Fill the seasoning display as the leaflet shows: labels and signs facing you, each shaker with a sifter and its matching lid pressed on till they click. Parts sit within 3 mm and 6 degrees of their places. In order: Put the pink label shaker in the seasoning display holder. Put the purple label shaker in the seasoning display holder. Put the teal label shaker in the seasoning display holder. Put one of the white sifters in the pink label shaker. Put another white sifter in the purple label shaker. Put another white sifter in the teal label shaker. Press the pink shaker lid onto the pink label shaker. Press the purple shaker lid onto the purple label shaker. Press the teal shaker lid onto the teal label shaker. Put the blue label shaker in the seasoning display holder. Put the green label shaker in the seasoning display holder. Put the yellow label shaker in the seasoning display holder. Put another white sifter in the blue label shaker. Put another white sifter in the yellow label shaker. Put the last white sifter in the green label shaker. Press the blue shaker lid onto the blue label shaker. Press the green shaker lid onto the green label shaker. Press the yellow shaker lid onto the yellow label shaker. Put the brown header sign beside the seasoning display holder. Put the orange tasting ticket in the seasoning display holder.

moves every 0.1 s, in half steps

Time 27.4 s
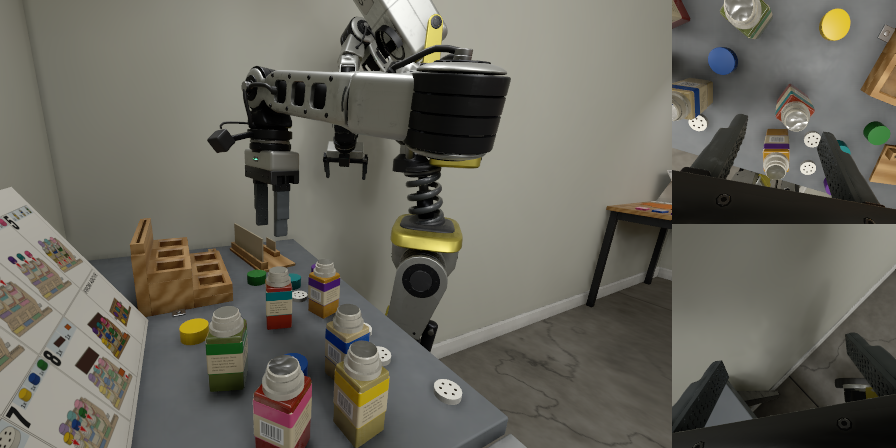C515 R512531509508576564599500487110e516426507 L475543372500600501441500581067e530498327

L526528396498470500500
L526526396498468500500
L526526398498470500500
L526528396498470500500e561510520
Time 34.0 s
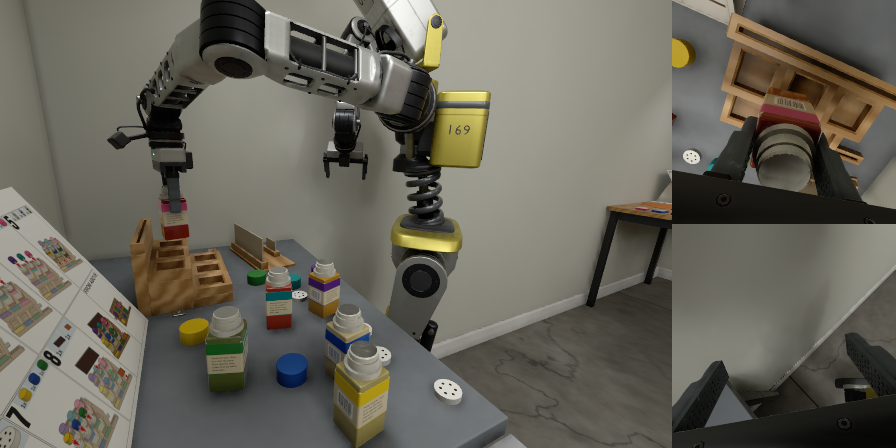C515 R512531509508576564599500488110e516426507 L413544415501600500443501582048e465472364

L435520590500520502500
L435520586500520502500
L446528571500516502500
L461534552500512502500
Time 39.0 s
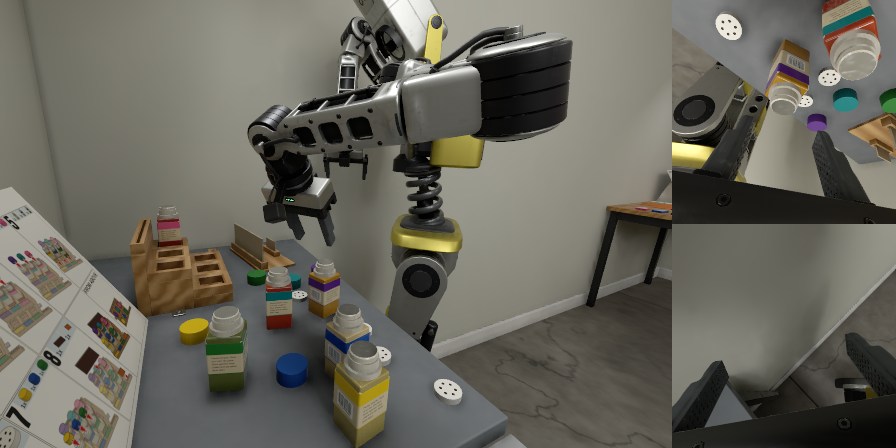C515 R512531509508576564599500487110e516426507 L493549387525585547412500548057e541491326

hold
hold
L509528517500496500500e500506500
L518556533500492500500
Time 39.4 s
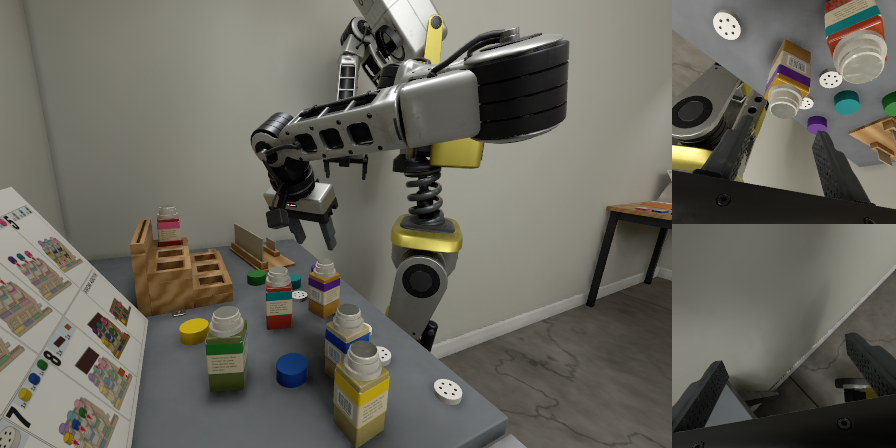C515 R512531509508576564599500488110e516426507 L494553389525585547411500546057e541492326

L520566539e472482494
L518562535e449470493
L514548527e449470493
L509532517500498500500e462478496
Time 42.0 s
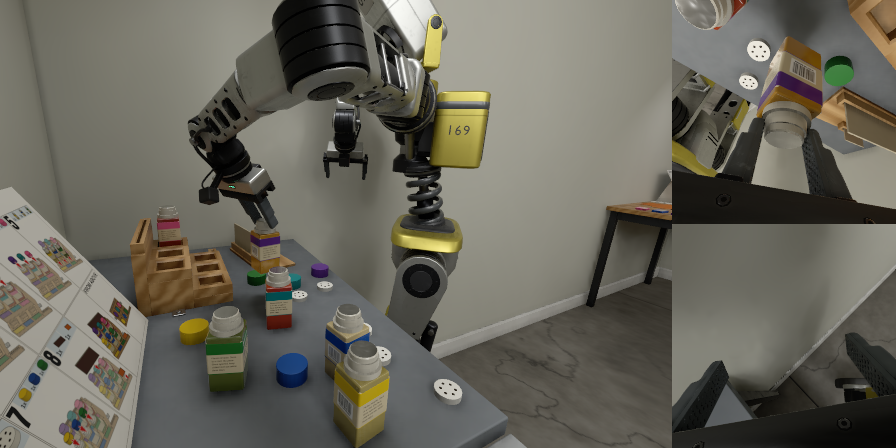C515 R512531509508576564599500488110e516426507 L463547409532585543419500559037e495483333

L398462506500514502500e427480549
L398462496500514500500e433478548
L397464486500514500500e439480550
L400466478500514500500
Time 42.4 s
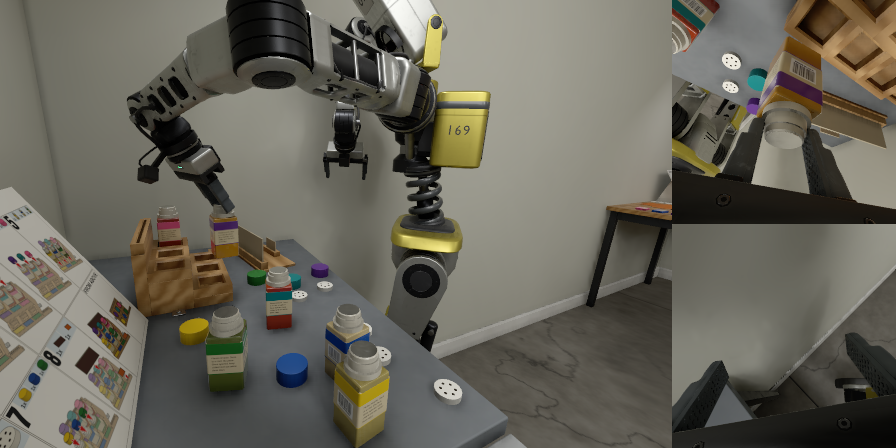C515 R512531509508576564599500488110e516426507 L441539408536584540426500567037e481479344

L400466472500512502500
L402470468500512502500
L406478468500512502500
L430512476500510500500
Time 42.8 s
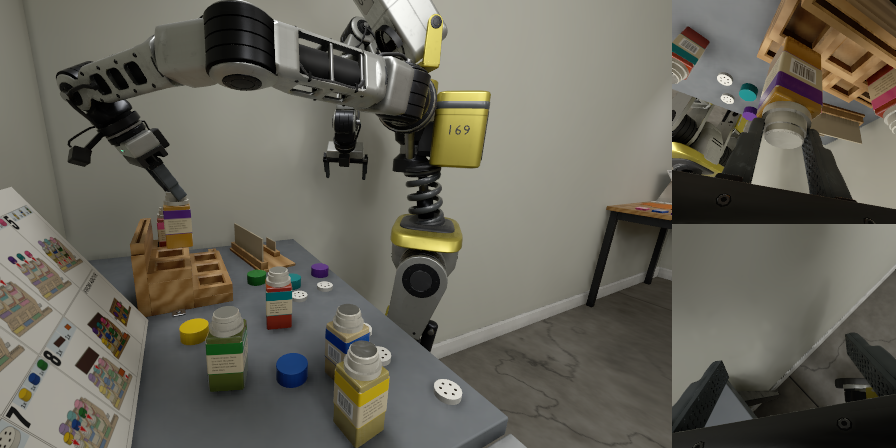C515 R512531509508576564599500488110e516426507 L421533401539584537432499574037e469477357

L459546484498506500500
L481544491
hold
hold
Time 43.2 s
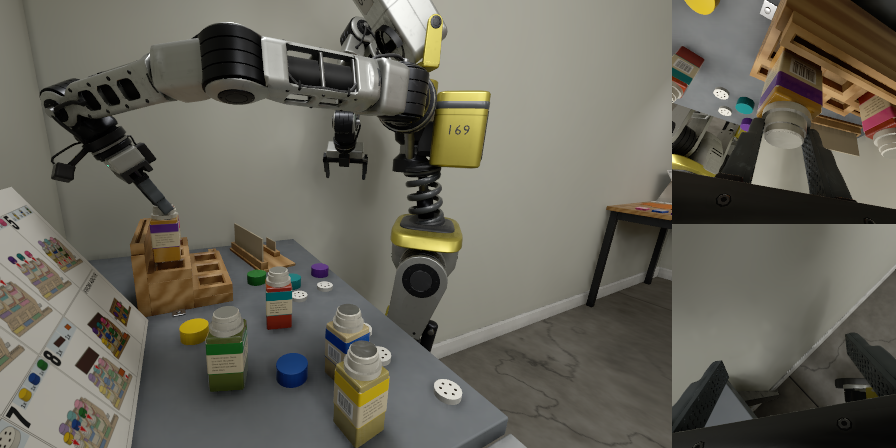C515 R512531509508576564599500488110e516426507 L417540400540585536434500575037e464481364

hold
L502508500
L504518500500502500500
L504524500
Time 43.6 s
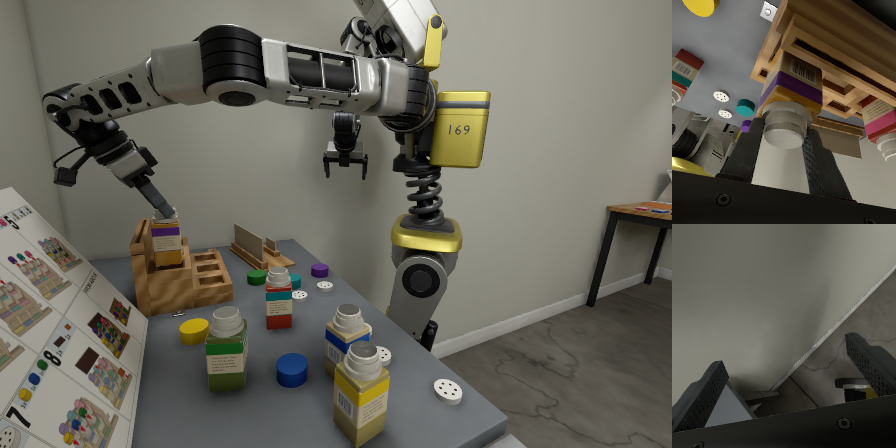C515 R512531509508576564599500487110e516426507 L418543400540585535434500575037e465482364

L502528500
L500532500
L500534500
L500524500e494504508
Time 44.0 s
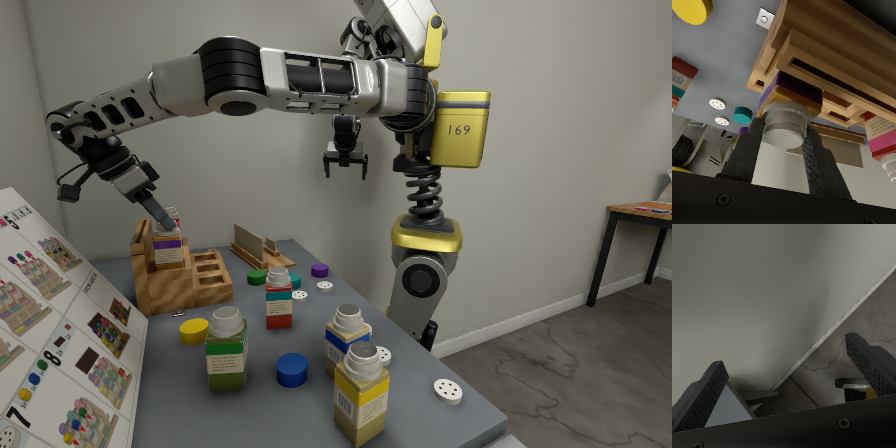C515 R512531509508576564599500488110e516426507 L418549400540584536434499575037e464485364

hold
hold
hold
L502508498498500500512
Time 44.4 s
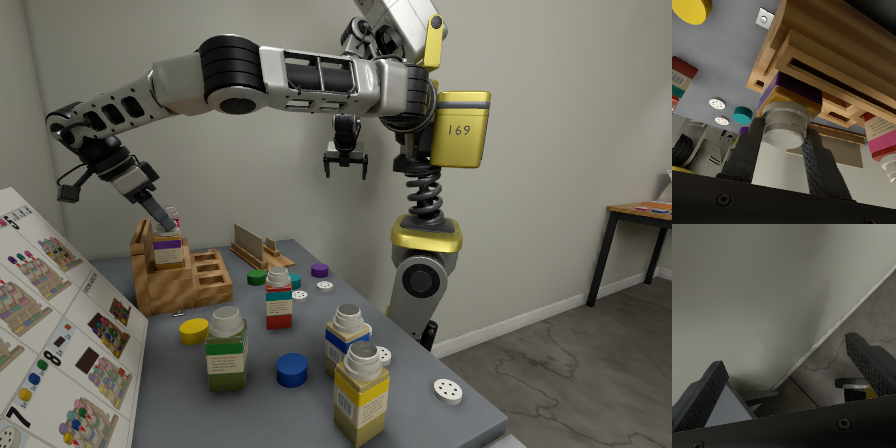C515 R512531509508576564599500488110e516426507 L418549400540584536434500575037e464484365

hold
L500504500500500500500
hold
L500498500
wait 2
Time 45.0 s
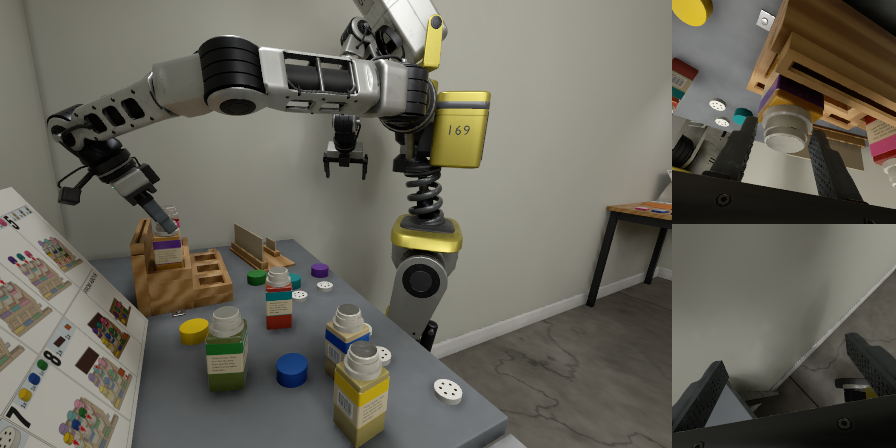C515 R512531509508576564599500487110e516426507 L418550400540585535434500575049e464484365

L487468485
L482440471498502502517
L512452469494510506500
L550484473493516510500
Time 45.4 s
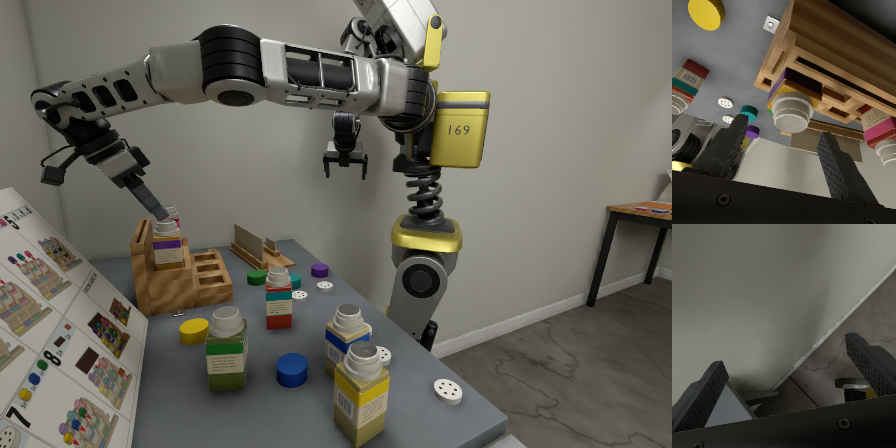C515 R512531509508576564599500487110e516426507 L416542396539585534435500576066e465481363

L575502473491518513500
L591510476489522515500e569486416
L603518480489524517500e573492421
L607522479491524517500e580500427
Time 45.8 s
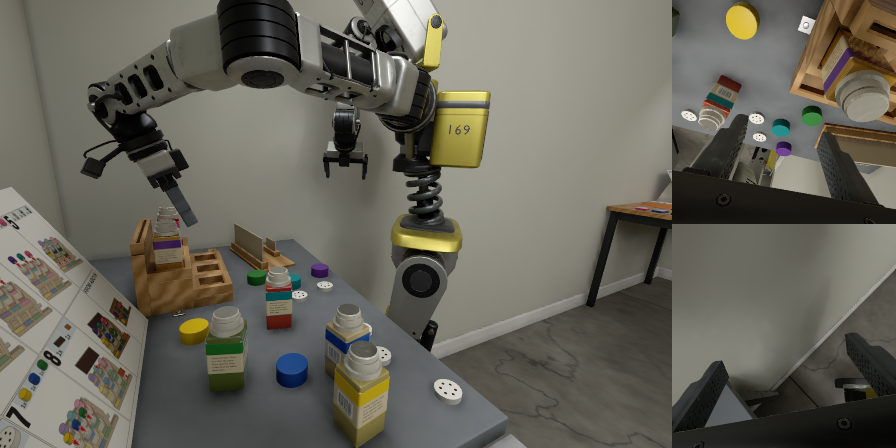C515 R512531509508576564599500487110e516426507 L433543391534591521447500585066e479478345

L607522478491524517500
L605522478491526519500
L605522480491526519500
L605522482493526518500
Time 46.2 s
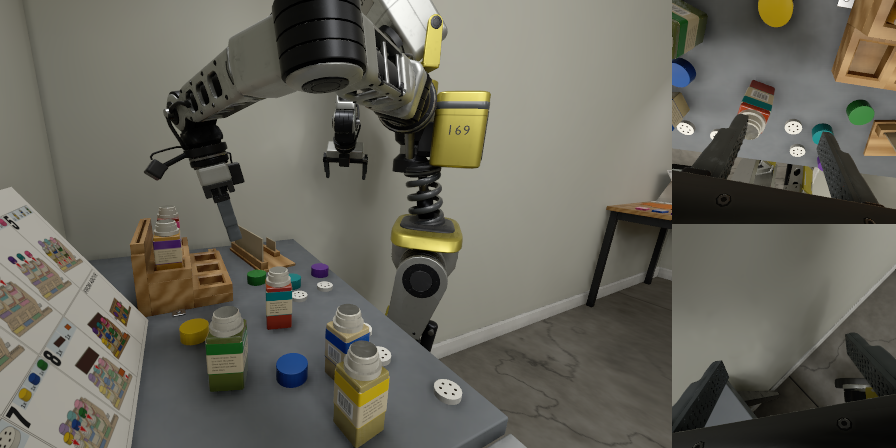C515 R512531509508576564599500487110e516426507 L458548386522597508465500594066e497482333

L595528482495522516500
L569544488497516510500
L540548494498510506500
L516530497
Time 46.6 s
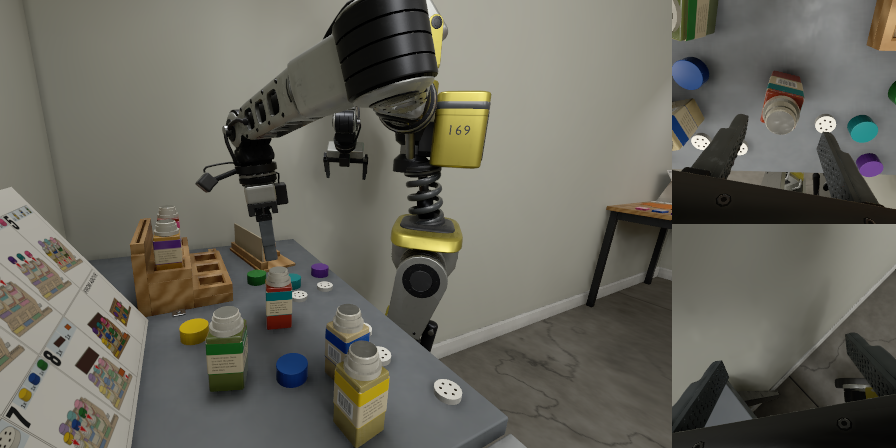C515 R512531509508576564599500487110e516426507 L473556383513599503477500597066e511485328

hold
hold
hold
L506532502498498500500
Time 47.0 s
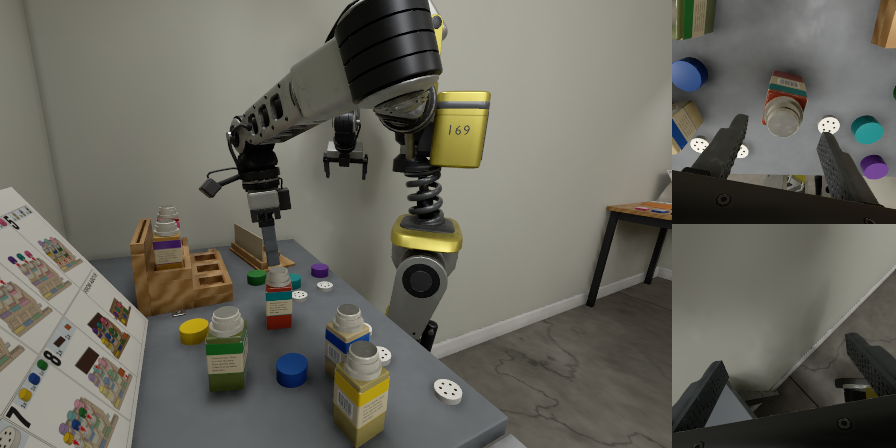C515 R512531509508576564599500487110e516426507 L473558383513599503477500597066e511485327

L510566501498496498500
L512580501
L510572501
L510554501
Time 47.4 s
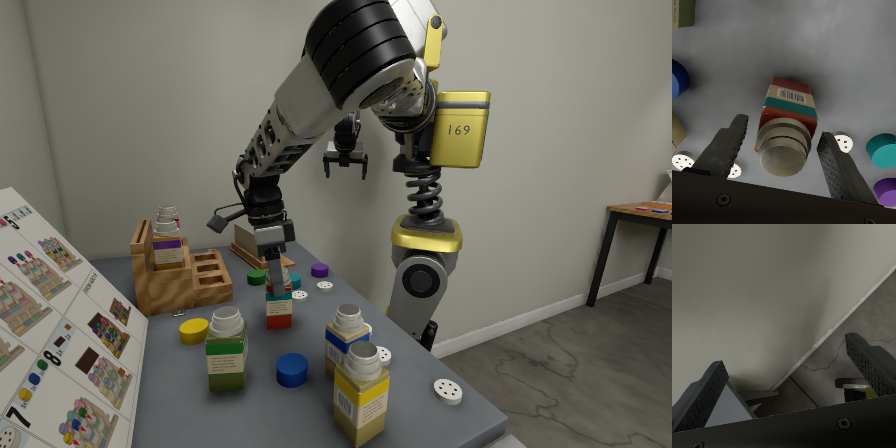C515 R512531509508576564599500488110e516426507 L476574383515599503476501597066e505484329

L506536500
L504518500
hold
hold
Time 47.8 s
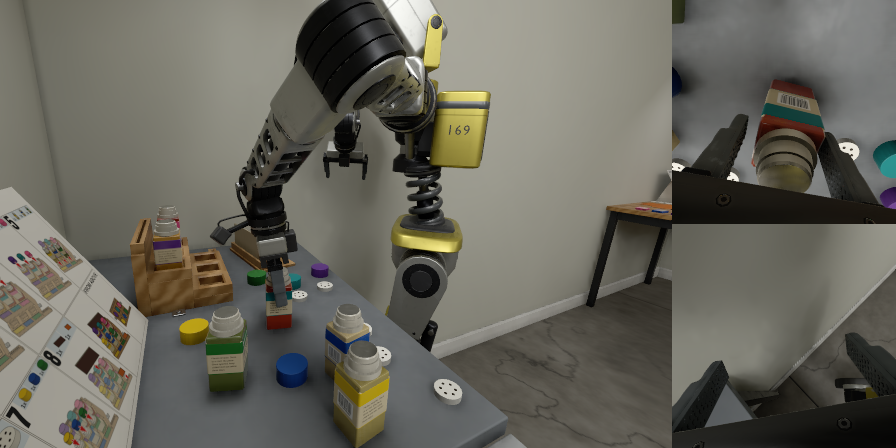C515 R512531509508576564599500488110e516426507 L477577383514599503476501597066e502485330

L500498500500500500460
L498498500500500500460
L500500500500500500460
L500500500500500500490
L500500500500500500490
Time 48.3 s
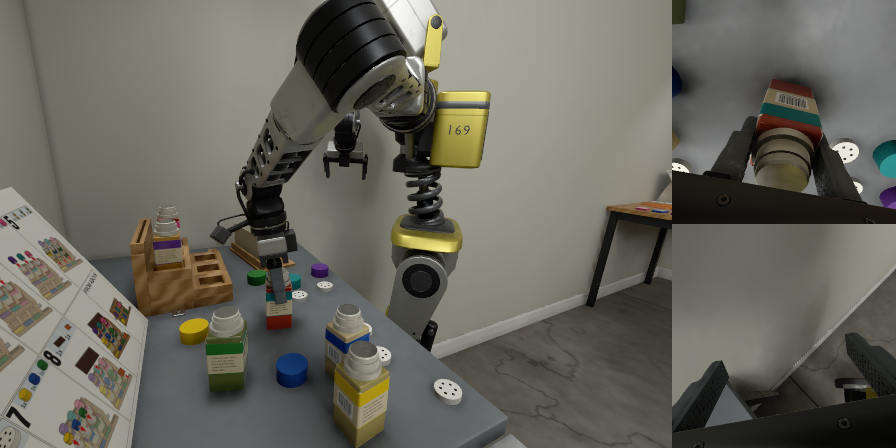C515 R512531509508576564599500487110e516426507 L477577383514599503476501597048e503485330

L500500500500500500490
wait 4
L493468512502498502500
L484436527
L471426550500496500500
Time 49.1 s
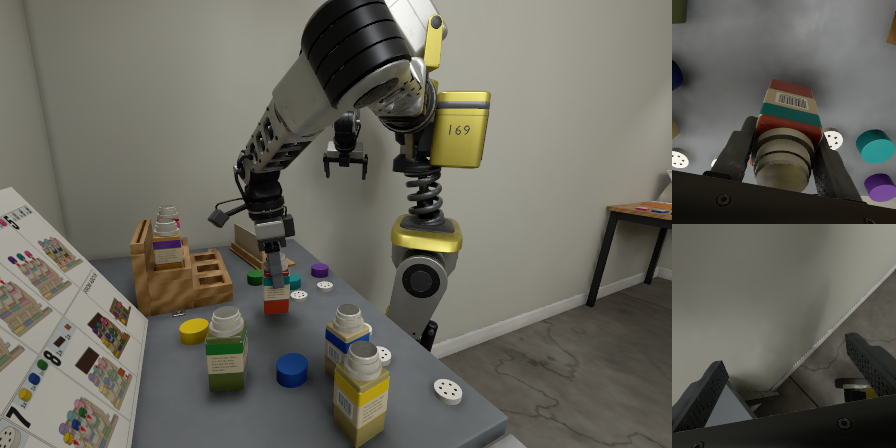C515 R512531509508576564599500488110e516426507 L474568387513599504475500597048e504484330

L458434571500494498500
L451440581500494500500
L451442581500494500500
L449442579502492500500
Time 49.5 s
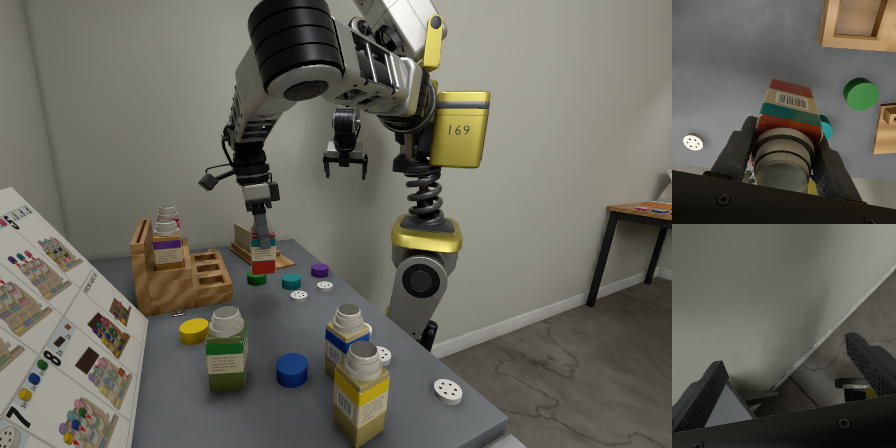C515 R512531509508576564599500488110e516426507 L464556404514599504470500595048e489482337

L440444576502492500500
L428450568500492500500
L417458559500492500500e440476562
L406472542500492502500e449478559
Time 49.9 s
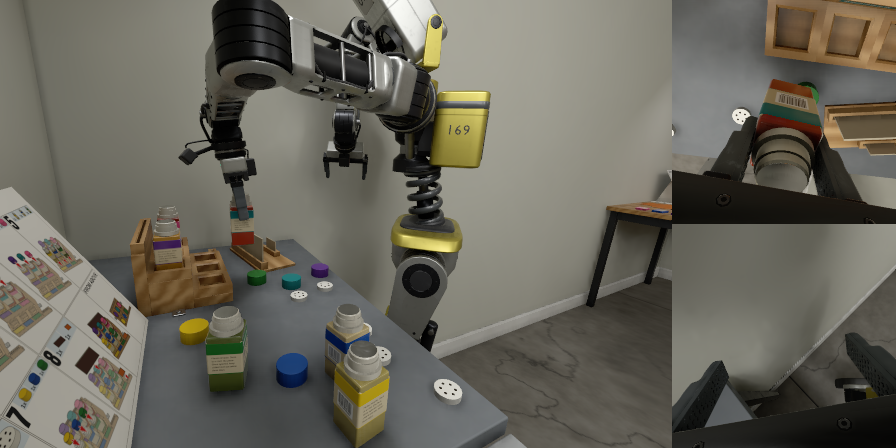C515 R512531509508576564599500488110e516426507 L448546418514599505464500593048e474478350

L397484526500492502500
L392496509500492500500
L390506497500492500500
L389514489500492502500
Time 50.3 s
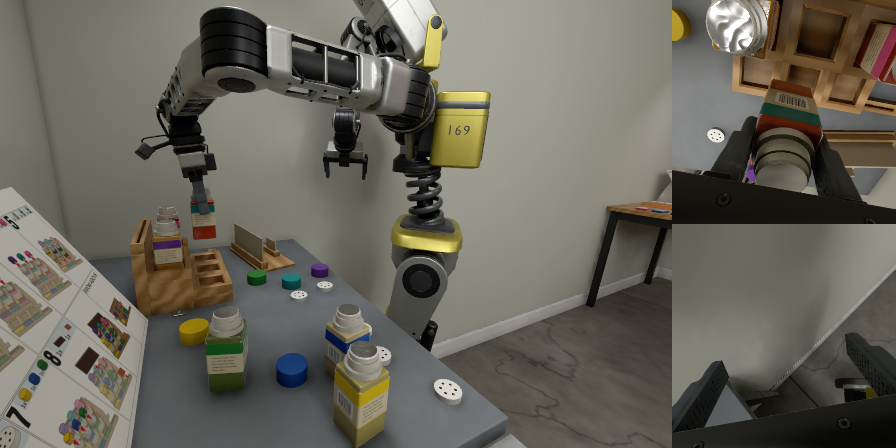C515 R512531509508576564599500488110e516426507 L425545419514599506459500591048e466477362

L393518486500492502500
L413524487500494502500
L437530488500496502500
L467522492
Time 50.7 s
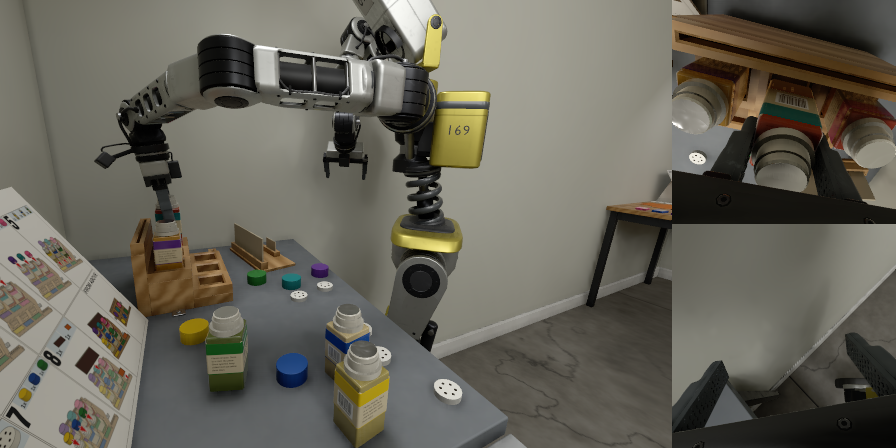C515 R512531509508576564599500488110e516426507 L409550417513599507455500589048e460482373

L488510495
hold
L502500498
hold
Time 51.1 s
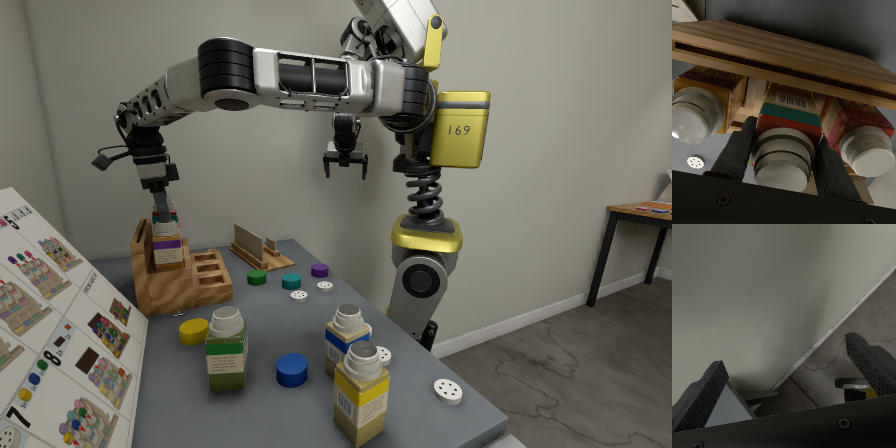C515 R512531509508576564599500488110e516426507 L408551417513599507455499589048e460482374

hold
L502508502
L504516504498498500500e500500502
L502524504e496502508
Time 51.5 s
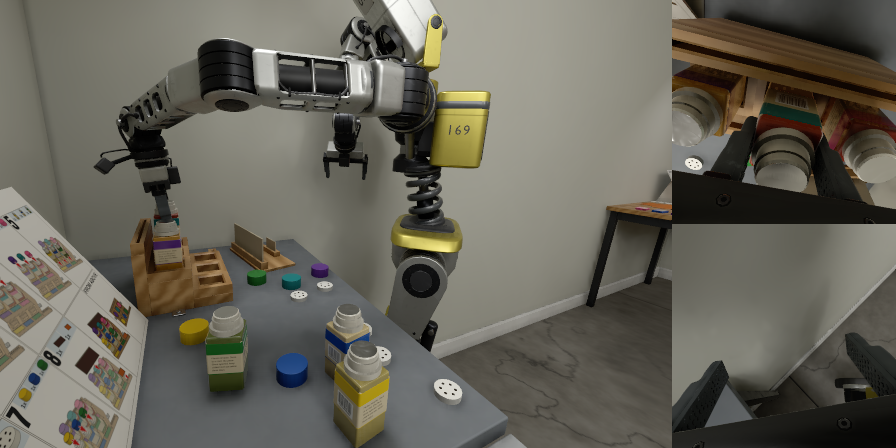C515 R512531509508576564599500487110e516426507 L409553417513599506454500589048e460483374

L500526502500500500500
L500534500
L500534498
L500522500
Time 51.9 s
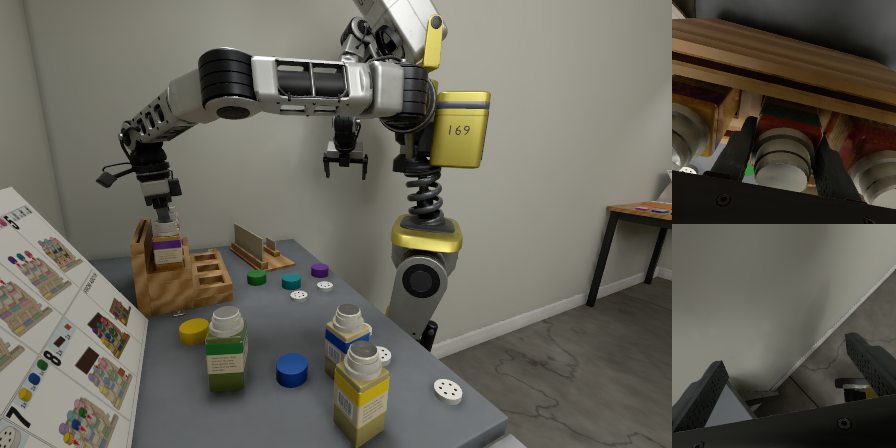C515 R512531509508576564599500488110e516426507 L409559417513599506455500589048e460485375

L500506500
hold
hold
L500506500500500500511
hold
